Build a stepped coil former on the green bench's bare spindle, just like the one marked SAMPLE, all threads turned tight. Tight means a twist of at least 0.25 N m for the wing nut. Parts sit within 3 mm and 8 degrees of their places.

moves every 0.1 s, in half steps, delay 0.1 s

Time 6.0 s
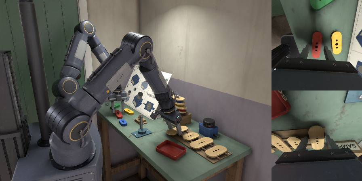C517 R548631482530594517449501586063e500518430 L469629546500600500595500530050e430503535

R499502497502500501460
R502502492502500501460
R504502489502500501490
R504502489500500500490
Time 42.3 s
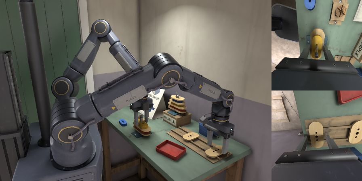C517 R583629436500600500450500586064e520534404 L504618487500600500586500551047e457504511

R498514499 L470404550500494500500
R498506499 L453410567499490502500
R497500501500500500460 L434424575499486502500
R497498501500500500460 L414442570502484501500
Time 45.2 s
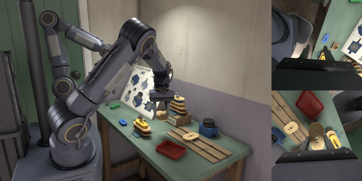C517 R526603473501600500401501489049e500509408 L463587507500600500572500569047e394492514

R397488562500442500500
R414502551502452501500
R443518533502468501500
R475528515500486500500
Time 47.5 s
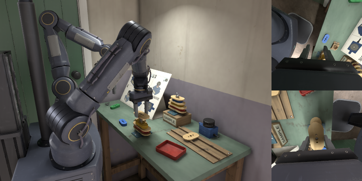C517 R505609486500600500414500449049e498510419 L463587507500600500572500569047e394492514

hold
hold
R498510499
R498522499
R498528499
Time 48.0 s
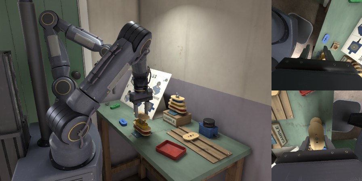C517 R505610486500600500414500449049e498511420 L463587507500600500572500569047e394492514

R498526499
R498526499
R498524499
R498518499
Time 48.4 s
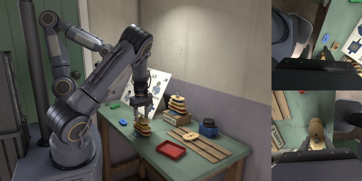C517 R505616486500600500414500450049e500513422 L463587507500600500572500569047e394492514

R498510499502500501515
R498504499
R499500497500500500500
hold
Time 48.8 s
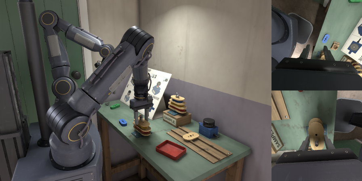C517 R505619486500600500414500450049e500514423 L463587507500600500572500569047e394492514

hold
hold
R498498499
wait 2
R499472497e501494487 L508522502500508500503
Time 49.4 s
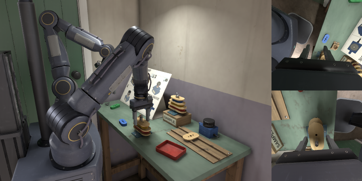C517 R505619486500600500414500450064e500514423 L463587507500600500572500569047e394492514

R503446495500504500500 L520550510500516500500
R521428477500520500500 L534580518500524500500
R540432456500538500500 L541596525500530500500
R561464441500552500500 L543604526500532500500
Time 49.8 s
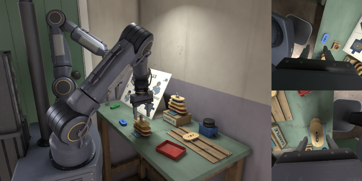C517 R506610484500600500411500454064e499511418 L467597509500600500579500561047e405491516

R573498437500562500500 L544606524501532498500
R582522442500568500500 L539598521501528498500
R584526450500570500500 L529582518501522498500
R585528460500568500500 L515558509501512498500
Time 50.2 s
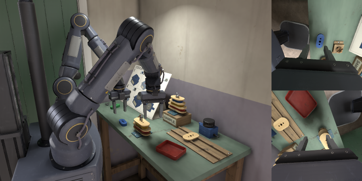C517 R521608473500600500400500495064e499508409 L476618514500600500590501543050e430496523

R587528468500568500500 L505538503501506498500
R591528477500568500500 L501522498
R594528487501568498500 L498512499
R597530498501568498500 L498506499
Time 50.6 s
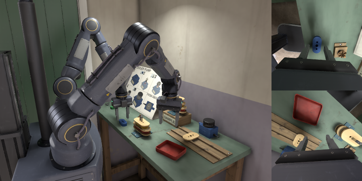C517 R539614466499600500409499542064e504513410 L478627515500600500593500537050e440500525

R597530505500566500500
R587532510500558500500
R573534511499548497500
R543534510499530497500
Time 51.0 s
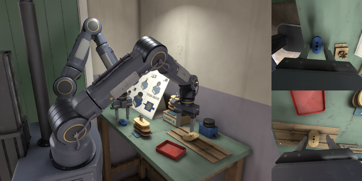C517 R558620467499600500438499578064e511524417 L478628516500600500593500537050e441501525

R519530504
R502520501500502500500
R500512500
R498506499
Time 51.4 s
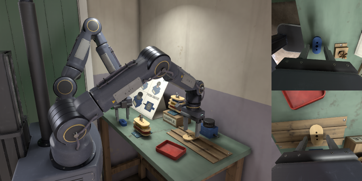C517 R565626468500600500449500586064e514531421 L478628515500600500593500537050e441501525

R499502497501500498500
hold
hold
hold
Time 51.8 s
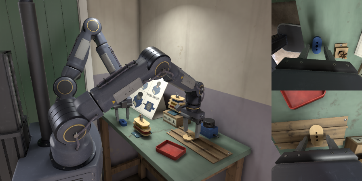C517 R565627468500600500449500586064e514531421 L478628515500600500593500537050e441501525

hold
hold
L501498498
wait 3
L498514499500498500500
L498528499
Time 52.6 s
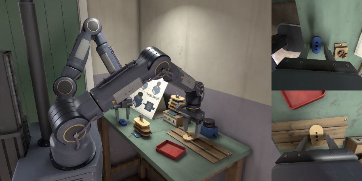C517 R565627468500600500449500586064e514531421 L478628515500600500593500537050e441501525

L498530499
L498518499
L498508499
hold
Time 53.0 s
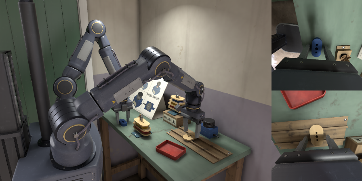C517 R565627468500600500449500586064e514531421 L478633516500600500592500538050e447503525

hold
L498498499500500500460
L498498499500500500460
L499498497500500500460
hold
L498500499
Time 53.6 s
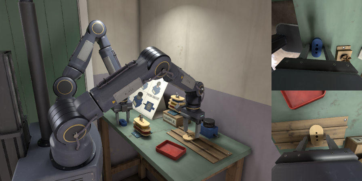C517 R565627468500600500449500586064e514531421 L478634515500600500592500538050e447504525

L498500499
L498500499500500500460
hold
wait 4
L500468496
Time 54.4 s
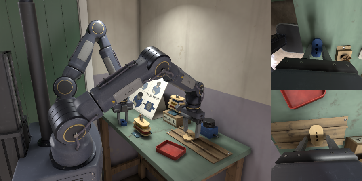C517 R565627468500600500449500586064e514531421 L478634515500600500592500538033e447504525

L505434491500498500500
L517402480
L529392464500496500500
L547396444500492500500
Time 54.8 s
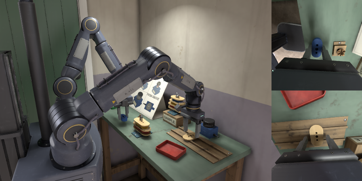C517 R565627468500600500449500586064e514531421 L480623514500600500592500539033e437499524

L561412429500490500500
L574430416500490500500
L576448413500490500500
L573470413500488500500e563508461
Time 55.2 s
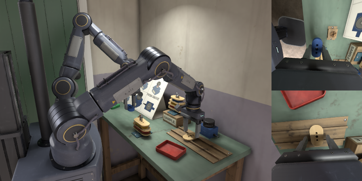C517 R565627468500600500449500586064e514531421 L491604501500600500590500544033e434495518

L562492428500490500500
L538514455500494500500
L516526481
R497498501 L502524497
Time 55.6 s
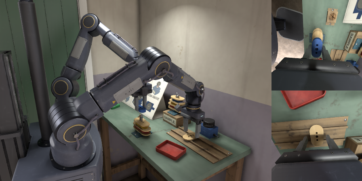C517 R565627468500600500449500586064e514531421 L504602486499600501586500550033e446497511

L498516499
hold
hold
hold
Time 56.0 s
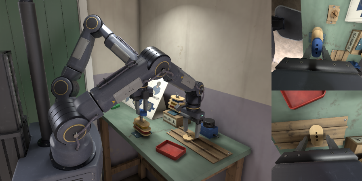C517 R565627468500600500449500586064e514531421 L505606486500600500586500550033e448498511

L497502501
L497506501
L497514501
L498516499
L498510499
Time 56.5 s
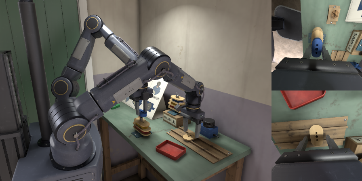C517 R565627468500600500449500586064e514531421 L505607486500600500586500550033e449499511

hold
hold
L497510501
L498522499
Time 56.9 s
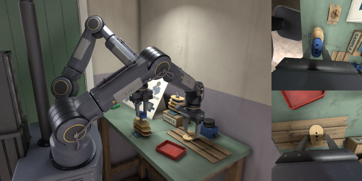C517 R565627468500600500449500586064e514531421 L505609486500600500586500550033e450499511

L498522499
L498516499500500500500
L497520501
L497530501
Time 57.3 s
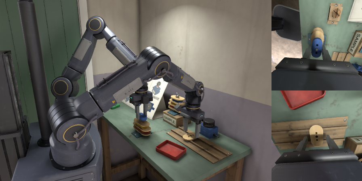C517 R564627468500600500449500586064e514531421 L505612486500600500586500550033e452500510

L497520501
L497510501500500500514
hold
hold
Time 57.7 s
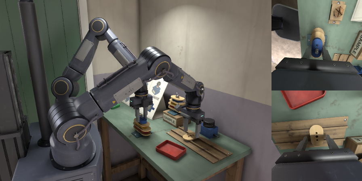C517 R565627468500600500449500586064e514531421 L505616486500600500586500550033e455502510

hold
hold
hold
R498510499 L498470499
R497520501 L495440504500496500493
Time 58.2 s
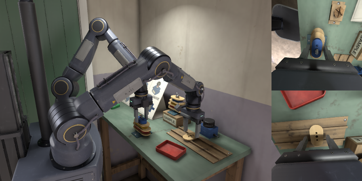C517 R565627468500600500449500586064e514531421 L505616486500600500586500550047e455502510

R498520499 L482422529500484500500
R498514499 L465428558500468500500
L450458587500452500500
R497502501500500500460 L440490604500444500500
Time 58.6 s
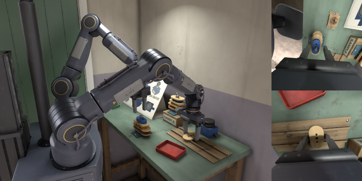C517 R565631468500600500449500586064e515533421 L501603492500600500580500560042e443496513

R500498500500500500460 L436512611500440500500
R498498499500500500460 L436518611500440500500
L435518612502438501500
R498500499500500500460 L437516609502440501500
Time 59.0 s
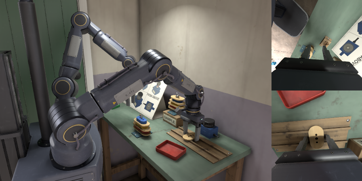C517 R565631468500600500449500586059e515533422 L489604514501600499549500587040e429494518

R498500499500500500490 L436516611502440501500
R498500499500500500490 L435518612500438500500
R498500499500500500490 L437518609500440500500
L436518611502440501500
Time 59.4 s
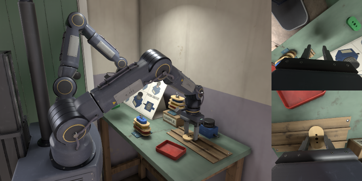C517 R564631468500600500449500586049e515533422 L476607537500600500508500600040e422494522

L436516611502440501500
L439516610500440500500
L436516611500440500500
L436518611502440501500
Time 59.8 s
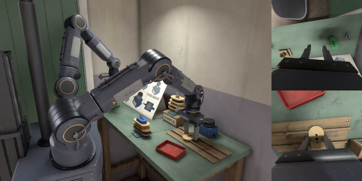C517 R564631468500600500449500586049e515533422 L463611560500600499465501594040e421496526

L437518609502440501500
L439522606502442501500
L448534590503450499500
L459546569501462498500
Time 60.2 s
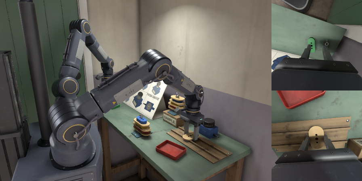C517 R564631468500600500449500586049e515533422 L450616583500600499429500570040e425501534

L475546541500476500500
L491536515
L500524500
L499514497
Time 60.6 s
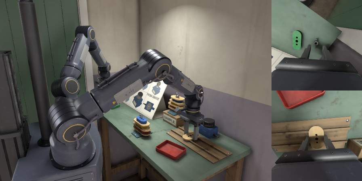C517 R564631468500600500449500586049e515533422 L445625593500600499417500556040e429508543

hold
L499500497
hold
hold
hold
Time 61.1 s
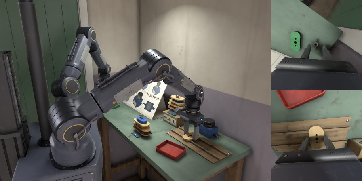C517 R564631468500600500449500586049e515533422 L445627593500600500417500556040e429509543

hold
hold
L500496496
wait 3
R486476501500490500500
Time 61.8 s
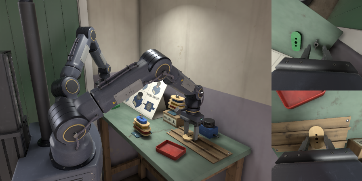C517 R564631468500600500449500586049e515533422 L445626593500600500417500556040e429509543

R468454507500476500500
R441438516500456500500
R418438523500440500500
R407442526500432500500
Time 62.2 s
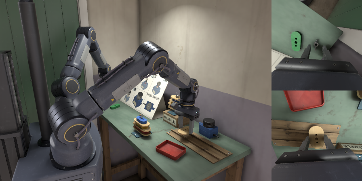C517 R556623471500600500431500573049e512526420 L445626593500600500417500556040e429509543

R402446527500430500500
R404452524500430500500e474462482
R406454525499430502500
R406456525501430503500
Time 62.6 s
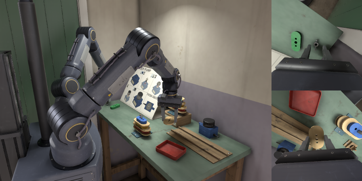C517 R537612476501600500405501530049e504515417 L445627593500600500417500556040e429509543

R406456525500430500500
R406460525500430500500
R407466526500430500500
R414480523499436502500
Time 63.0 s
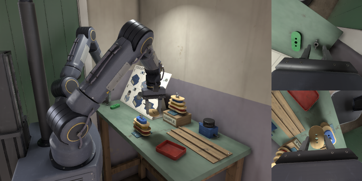C517 R517604482500600500402500480049e499510415 L445626593500600500417500556040e429509543

R429496518499448502500
R453512512502466501500
R479524504502486501500
R494522499
